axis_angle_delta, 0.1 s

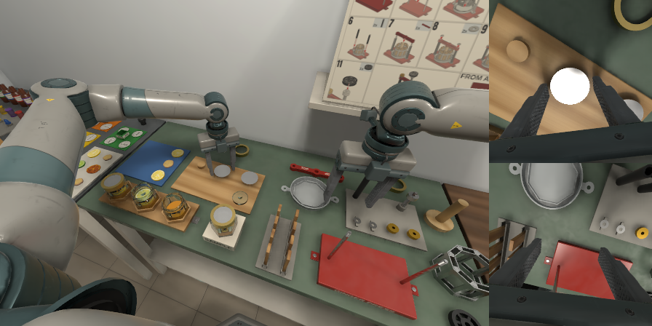R 502 -122 158, 0 0 -100, 15 -99 0, 93. L 588 284 34, 0 0 -100, 63 -78 0, 72. Base. Head 20 45. Camera 133 28 586, 66 24 -71, 34 -94 0

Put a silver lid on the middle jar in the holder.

right rotation: 0.95 0.31 0.05 0.1
left position: 0.0 0.0 -0.1; rotation: 0.32 -0.95 0.00 0.4; gripper: 5.9
base: 0.0 0.0 0.0
